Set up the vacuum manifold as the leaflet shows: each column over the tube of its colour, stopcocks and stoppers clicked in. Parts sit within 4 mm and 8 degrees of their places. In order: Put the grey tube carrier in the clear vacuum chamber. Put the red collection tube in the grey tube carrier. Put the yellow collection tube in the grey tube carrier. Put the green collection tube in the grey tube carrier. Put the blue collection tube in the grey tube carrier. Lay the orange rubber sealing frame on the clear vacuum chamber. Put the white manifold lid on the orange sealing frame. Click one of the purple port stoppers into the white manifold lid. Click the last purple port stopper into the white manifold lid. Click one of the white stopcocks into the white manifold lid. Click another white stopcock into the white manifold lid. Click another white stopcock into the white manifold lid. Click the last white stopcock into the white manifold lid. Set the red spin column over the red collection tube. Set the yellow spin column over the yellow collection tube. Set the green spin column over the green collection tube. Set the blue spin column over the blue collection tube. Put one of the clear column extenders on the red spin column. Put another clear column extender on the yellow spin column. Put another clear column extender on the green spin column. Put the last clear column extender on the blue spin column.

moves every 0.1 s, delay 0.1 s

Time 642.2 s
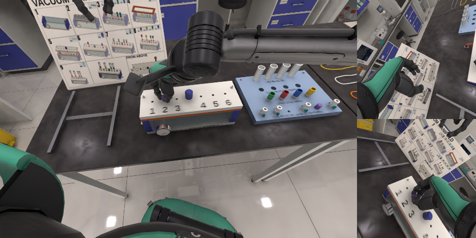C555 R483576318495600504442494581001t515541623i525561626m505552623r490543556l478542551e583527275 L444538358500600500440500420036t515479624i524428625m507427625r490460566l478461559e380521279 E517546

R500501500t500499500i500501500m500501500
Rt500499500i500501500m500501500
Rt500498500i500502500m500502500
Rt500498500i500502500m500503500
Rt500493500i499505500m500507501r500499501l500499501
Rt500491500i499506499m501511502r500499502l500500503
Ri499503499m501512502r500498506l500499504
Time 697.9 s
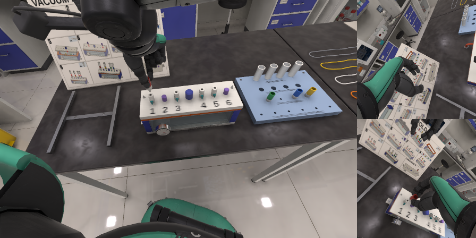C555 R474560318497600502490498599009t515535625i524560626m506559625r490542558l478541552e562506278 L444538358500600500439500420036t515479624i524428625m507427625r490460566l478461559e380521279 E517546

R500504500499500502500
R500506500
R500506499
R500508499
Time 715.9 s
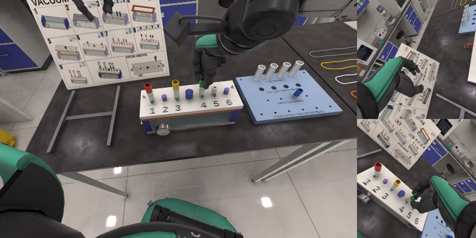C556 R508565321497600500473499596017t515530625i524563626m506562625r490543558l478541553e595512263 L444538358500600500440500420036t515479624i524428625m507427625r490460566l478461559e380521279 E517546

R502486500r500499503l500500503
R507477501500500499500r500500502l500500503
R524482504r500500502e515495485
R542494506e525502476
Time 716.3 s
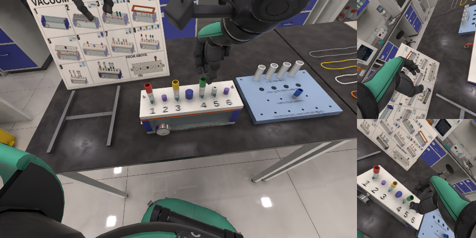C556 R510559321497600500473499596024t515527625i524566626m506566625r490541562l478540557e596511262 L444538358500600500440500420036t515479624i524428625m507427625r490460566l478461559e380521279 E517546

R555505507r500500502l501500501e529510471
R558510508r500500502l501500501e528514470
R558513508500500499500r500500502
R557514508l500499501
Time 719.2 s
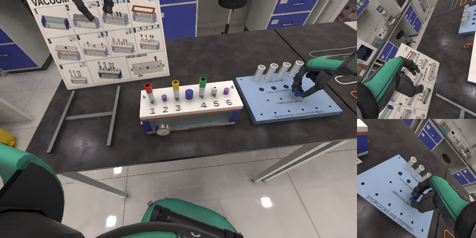C556 R587590334500600500473500596011t515531625i524557626m506558626r490540566l478539559e619530231 L444538358500600500440500420036t515479624i524428625m507427625r490460566l478461559e380521279 E517546

R500489500r500500497l501500497
R494481499m500498499r500500497
R485477497t501506498i499495498r500501498l500501498
R473474496
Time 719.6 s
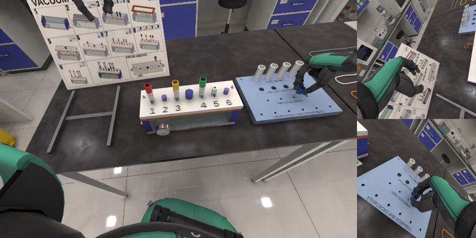C556 R587586333500600500473500596010t515534625i524558626m506559626r490540562l479539556e619529231 L444538358500600500440500420036t515479624i524428625m507427625r490460566l478461559e380521279 E517546

R462474494
R454474493501500500500i499496499r500501499l500501499e496487509
R451476492t501507499r500501498
R450477492500500501500t501508498i499495498m500497499l500500498
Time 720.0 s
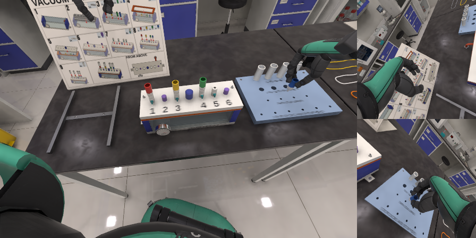C555 R573576331500600501473499596010t515533624i524557626m506558625r490541561l479540555e618525232 L444538358500600500440500420036t515479624i524428625m507427625r490460566l478461559e380521279 E517546

R450479492500500501500t501509498r500501498l500500498
R450479493
R449480492501500501500e488485521
R449481492e485482523
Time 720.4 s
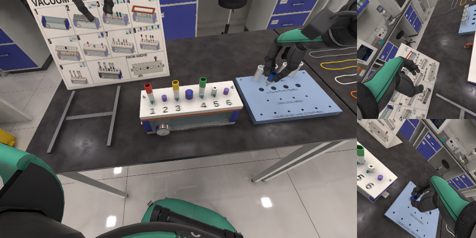C555 R553567328499600501473499596009t514534625i524557626m506559625r490542558l478541553e615521239 L444538358500600500440500420036t515479624i524428625m507427625r490460566l478461559e380521279 E517546

R449481492
R448485491500500501500
R448486492
R456493493
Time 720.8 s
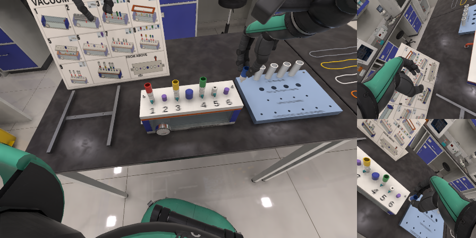C556 R534560325498600502473498596009t514534625i524558626m507559625r490542558l478541553e608514249 L444538358500600500440500420036t515479624i524428625m507427625r490460566l478461559e380521279 E517546

R467501495
R481505497
R492504498
Re500496500
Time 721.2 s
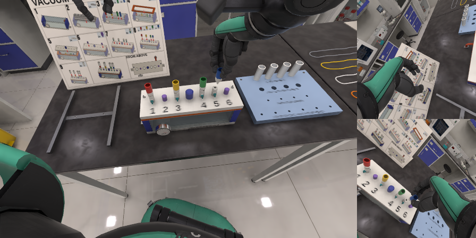C556 R518559322498600502473498596009t514534625i524558626m507559625r490542558l478541553e601512258 L444538358500600500440500420036t515479624i524428625m507427625r490460566l478461559e380521279 E517546

hold
hold
Rt501506499i499496499
R500501501499500500500l501500501
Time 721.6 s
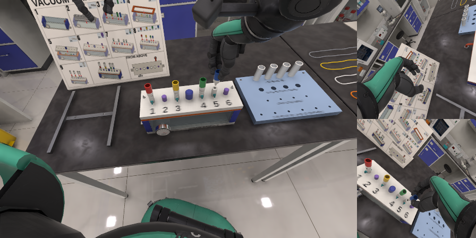C555 R517560322498600501473498596009t514534625i524558626m507559625r490542558l478541553e601511258 L444538358500600500440500420036t515479624i524428625m507427625r490460566l478461559e380521279 E517546

R499503501498500499500r499500501
R499505501m500498499
R499506500
R500509500
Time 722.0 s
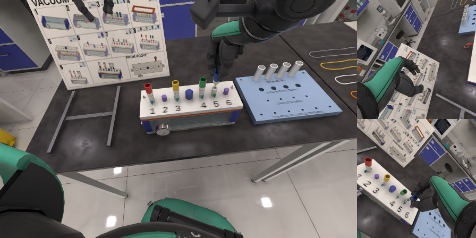C555 R517561322498600500473500596010t514533625i524558626m507558625r490542559l479541553e600511259 L444538358500600500440500420036t515479624i524428625m507427625r490460566l478461559e380521279 E517546

R500511499
hold
R500502500
hold
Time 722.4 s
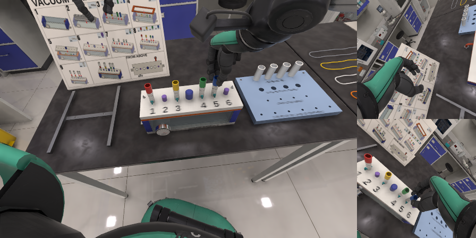C555 R517564322499600500473500596010t514533625i524558626m507559625r490542559l479541554e600513259 L444538358500600500440500420036t515479624i524428625m507427625r490460566l478461559e380521279 E517546

hold
R500501500t501505499i499497499
Rt500502500i500499500m500499500
Rt500499500i500501500m500501500
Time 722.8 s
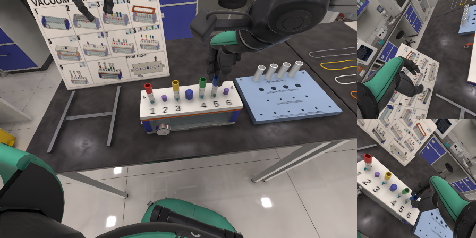C555 R517565322499600500473500596010t514533625i524558626m507559625r490542559l479541554e600513259 L444538358500600500440500420036t515479624i524428625m507427625r490460566l478461559e380521279 E517546

Rt500499500i500501500m500502500
Rt500498500i500502500m500502500
Rt500498500i500503500m500503500
Rt500495500i500507500m500505500r500500501l500500501
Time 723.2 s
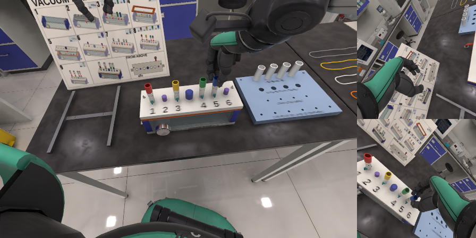C555 R517565322499600500473500596014t514531625i525560626m507561626r490542559l479541554e600513259 L444538358500600500440500420036t515479624i524428625m507427625r490460566l478461559e380521279 E517546

R500498499t501500500i499502500m500501500r500498503
R500488500t501496499i499505499m500505500r500499504l500500503
R503478502t501494499i500506499m500506500r500499504
R514481510500502500500r500499503
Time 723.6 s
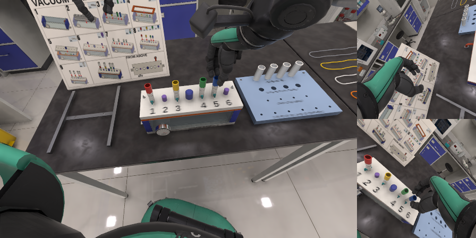C555 R517562322498600500473500596023t515528625i524565625m507566626r490541563l478540556e600513259 L444538358500600500440500420036t515479624i524428625m507427625r490460566l478461559e380521279 E517546

R527491519500505499500i500504500r500500502l500500502
R538502527500507499500t500499500r500500502e507502493
R542508530500508500500
R542512531500509500500l501499501
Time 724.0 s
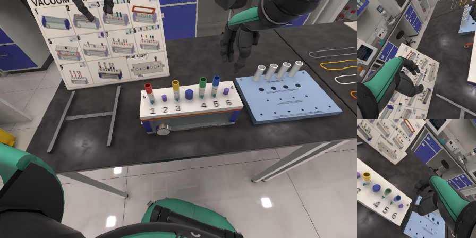C555 R528559331499600500480500598032t515523624i524570625m507570626r490540566l478540558e602512257 L444538358500600500440500420036t515479624i524428625m507427625r490460566l478461559e380521279 E517546

R542515531500510500500
R541516531501510499500
R541518530501510499500l500499501
R541520529501509499500e499508504
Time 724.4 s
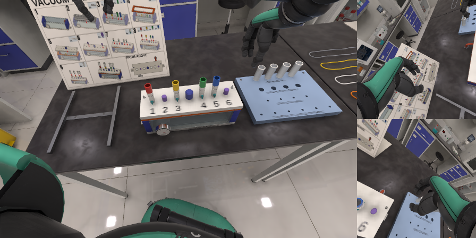C555 R545565344499600500493500600032t515523624i524570625m507570626r490540566l479540559e604516256 L444538358500600500440500420036t515479624i524428625m507427625r490460566l478461559e380521279 E517546

R540521528500509499500e498509505
R535523526501507499500e497510506
R527524521501506500500e497511506
R516523512
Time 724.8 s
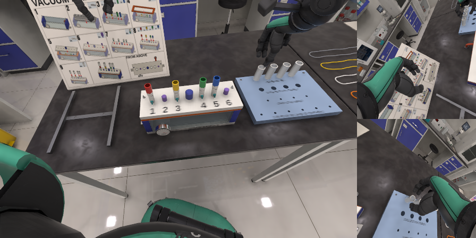C555 R560575355500600500504500600032t515523624i524570625m507570626r490540566l478539560e604521257 L444538358500600500440500420036t515479624i524428625m507427625r490460566l478461559e380521279 E517546

R506522504
R501519501
R499517500
R499511499
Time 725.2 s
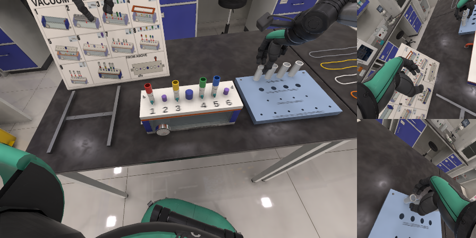C555 R563583357500600500507500600032t515523624i524570625m507570626r490540566l478539560e603524259 L444538358500600500440500420036t515479624i524428625m507427625r490460566l478461559e380521279 E517546

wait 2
R500499500
Rt500503500i500498500m500497500
Rt500505500i500496500m500494500
Rt500505500i500496500
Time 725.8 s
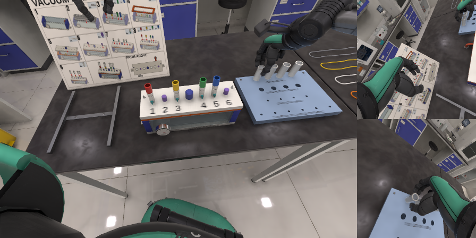C555 R563585357500600500507500600031t515524624i524570625m507569626r490540566l478539560e603526259 L444538358500600500440500420036t515479624i524428625m507427625r490460566l478461559e380521279 E517546

Rt500504500i500496500m500494500
Rt500504500i500496500m500494500
Rt500504500i500496500m500494500
Rt500499500i500495500m500499499
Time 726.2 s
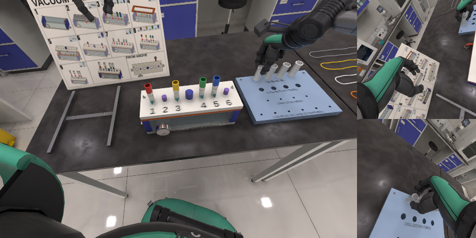C555 R563585357500600500507500600020t515529624i524565625m507562626r490540566l478539560e603526259 L444538358500600500440500420036t515479624i524428625m507427625r490460566l478461559e380521279 E517546

Ri500495500
Rt500504499i499500500m500497499
Rt501510498i499500499m499495499r500500498l501501498
R500499500t500508498r500500497
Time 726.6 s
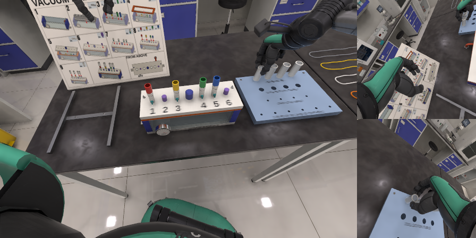C555 R563585357500600500507500600019t515527625i524561626m507561625r490540566l478539560e603526259 L444538358500600500440500420036t515479624i524428625m507427625r490460566l478461559e380521279 E517546

R500493500r500500497l501500497
R499485499t500506499i500497500r500500497l500500498
R495476497r500500497l500500498
R487471494i500497499l500501498e498486500
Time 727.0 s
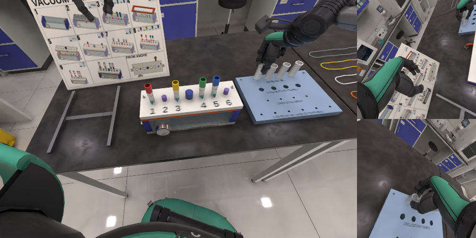C555 R563582357500600500507500600017t515530624i523563625m506560626r490540563l479539557e603525259 L444538358500600500440500420036t515479624i524428625m507427625r490460566l478461559e380521279 E517546

R474469489500501500500r500501498e496483501
R462468484t500507498l500501498e493481503
R454470480m500496498r500501498e491483505
R451472479t500508498m500495498e488482507
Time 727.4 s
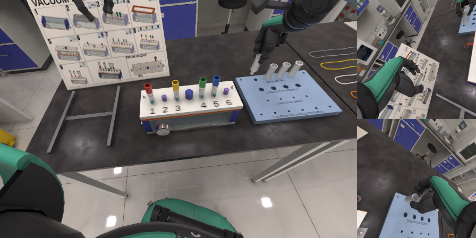C555 R556572354500600501507499600017t515530625i524562625m506560626r490541560l478540555e602519259 L444538358500600500440500420036t515479624i524428625m507427625r490460566l478461559e380521279 E517546

R451476479r500501498e485484510
R450477479500500501500l500500499e483485511
R449479478e482485512
R449479478e478482511
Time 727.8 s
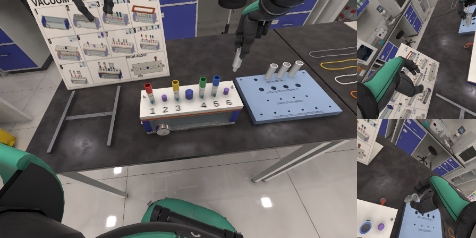C556 R534560344500600501507499600016t515530624i524562625m506560626r490542558l478541553e596512262 L444538358500600500440500420036t515479624i524428625m507427625r490460566l478461559e380521279 E517546

R449480477
R449481477
R449482478501500501500
R448484478
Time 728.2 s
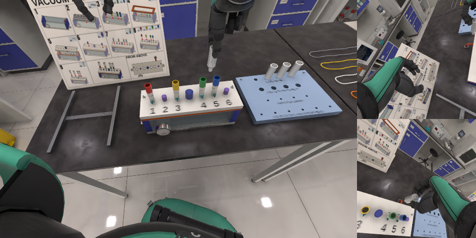C555 R513552335499600501507499600016t515530624i524562625m506560626r490542558l478541553e586505267 L444538358500600500440500420036t515479624i524428625m507427625r490460566l478461559e380521279 E517546

R448485477e465484510
R448486477e461484509
R447487477e459485507
R449491478
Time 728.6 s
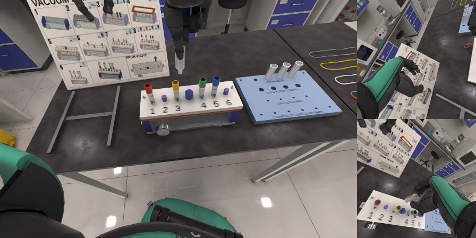C555 R495547327499600502508499600016t515530624i524562625m506560626r490542558l478541553e572499272 L444538358500600500440500420036t515479624i524428625m507427625r490460566l478461559e380521279 E517546

R459497482500499501500
R471504487
R485505493
hold
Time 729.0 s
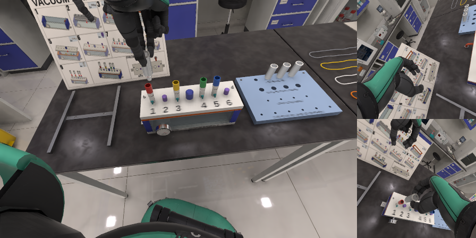C555 R475545318498600501507499600016t515530624i524562625m506560626r490542558l478541553e558497274 L444538358500600500440500420036t515479624i524428625m507427625r490460566l478461559e380521279 E517546

hold
hold
hold
R500500500500500499500
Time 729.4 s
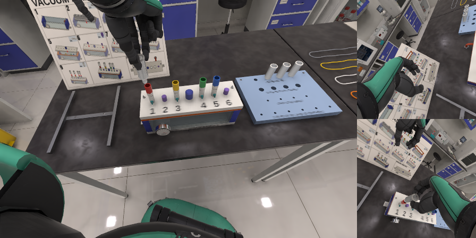C555 R474546318498600501507499600016t515530624i524562625m506560626r490542558l478541553e557497274 L444538358500600500440500420036t515479624i524428625m507427625r490460566l478461559e380521279 E517546

R500502501499500498500
R500503501498500497500
R500503501498501497500
R500504500
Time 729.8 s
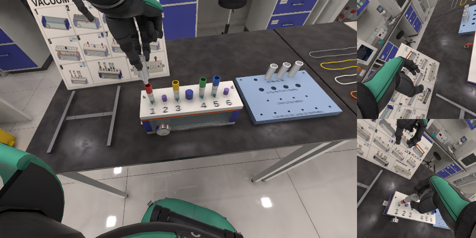C555 R474546318501600500507500600016t515530624i524562625m506560626r490542558l478541553e556497275 L444538358500600500440500420036t515479624i524428625m507427625r490460566l478461559e380521279 E517546

R500505500
R501507500
R501508500
R500508500
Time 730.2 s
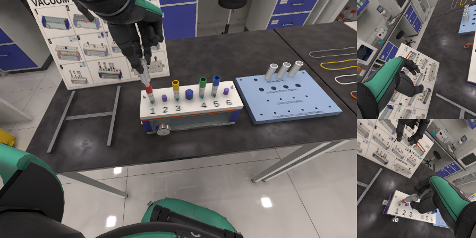C555 R474548318502600499508501600016t515530624i524562625m506560626r490542558l478541553e555498275 L444538358500600500440500420036t515479624i524428625m507427625r490460566l478461559e380521279 E517546

R500507499
R500504499
hold
hold
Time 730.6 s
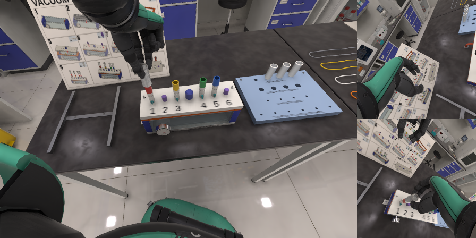C555 R474551318502600499508501600016t515530624i524562625m506560626r490542558l478541553e555499276 L444538358500600500440500420036t515479624i524428625m507427625r490460566l478461559e380521279 E517546

R500500500t499506499
R500501500t500502500i500499500m500499500
Rt500499500i500501500m500501500
Ri500502500m500501500
Rt500498500i500502500m500502500
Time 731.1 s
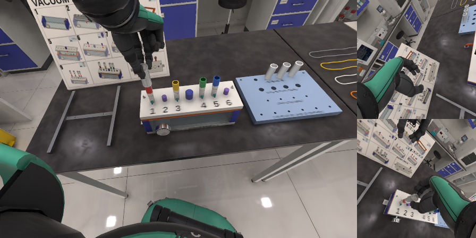C555 R474551318502600499508501600017t515529625i524562625m506560626r490542558l478541553e555499276 L444538358500600500440500420036t515479624i524428625m507427625r490460566l478461559e380521279 E517546

Rt500498500i500503500m500503500
Rt500495500i500506500m500507500r500500501l500500501
R500497500m500508499r500498503l500500503
R500486500r500497504
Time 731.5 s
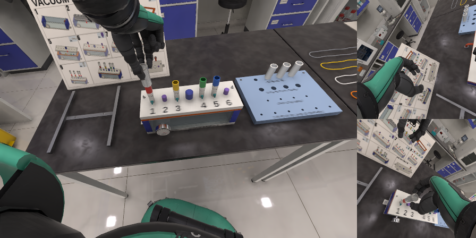C555 R474552318502600499508501600027t515525625i524568625m506566626r490542558l478541553e555499276 L444538358500600500440500420036t515479624i524428625m507427625r490460566l478461559e380521279 E517546

R505477502500499500500m500503500r500498504l500500503e505490494
R520482508500496500500r500500502
R537495514500494500500r500500502l500500502
R549505519500492500500r500500502
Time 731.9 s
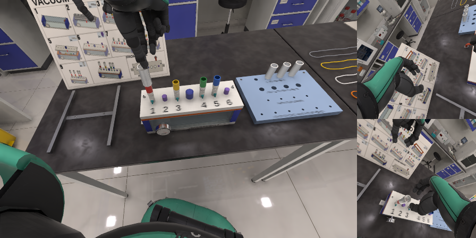C556 R479545320502600499504501600032t515523625i524570625m506571625r490540563l478541557e558497274 L444538358500600500440500420036t515479624i524428625m507427625r490460566l478461559e380521279 E517546

R553510521500491500500r500501503l501498503
R553512521500491500500r500501502e547516489
R551513520499490500500l501499501e545517486
R551514519500489500500e542518484
